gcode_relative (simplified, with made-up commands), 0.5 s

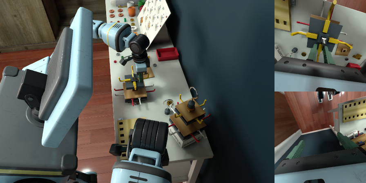R 388 -189 1182, 0 0 -100, 0 100 0, 110. L 436 388 986, 0 0 -100, 0 100 0, 23. Base. Camera 342 -451 1837, 6 66 -75, 99 -13 -3

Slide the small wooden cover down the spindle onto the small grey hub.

T2 G91 G1 X5.9 Y20.2 Z31.7 A0.0 B-0.1 C0.8 S22.8
